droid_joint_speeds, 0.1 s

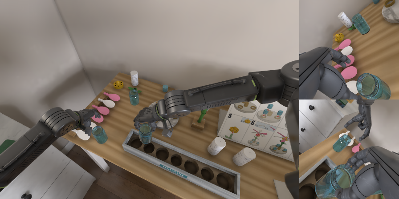R joints 91 39 -113 122 58 -37 30, 408 -19 183, 1 0 -100, 40 92 1, 41, tips 14 12 105, 20 66 105, 5 64 105, -8 36 47, -18 35 43. L joints 18 49 -33 121 33 -70 32, 472 207 140, 0 0 -100, -97 25 0, 76, tips 13 5 104, 20 -84 105, 5 -84 105, -8 -34 55, -18 -33 50. Torso joints 768. Base. Head -6 49. Camera 132 -7 676, 65 -7 -76, -10 -99 0

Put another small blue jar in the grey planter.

[0.29, 0.58, -0.41, 0.45, 0.21, 0.22, -0.63, 0.68, 0.000, 0.000, 0.000, 0.000, 0.000, 0.000, 0.000, 0.000, 0.000, 0.000, 0.000, 0.000, 0.000, 0.000, 0.000, 0.01, -0.01, 0.02, 0.01, 0.02, -0.03, -0.01, 0.06, 0.000, 0.000, 0.000, 0.000, 0.000, 0.000, 0.000, 0.000, 0.000, 0.000, 0.000, 0.000, 0.000, 0.000, 0.000, -0.009, 0.000, 0.000, 0.00, 0.00, 0.00]
